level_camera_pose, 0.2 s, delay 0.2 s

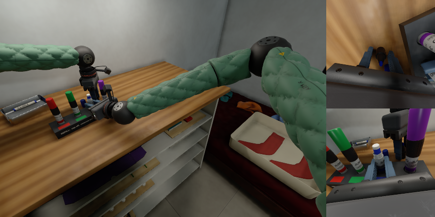R -315 380 546, -84 17 52, 52 0 85, 20. L -338 417 650, 0 100 0, 16 0 -99, 40. Base. Camera 437, 0 60 80, 100 0 0
R421595386416517552552500585020 L416604413500600500516500401040 B500500500

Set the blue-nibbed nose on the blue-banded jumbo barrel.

R421595386416517552552500585001 L416604413500600500516500401000
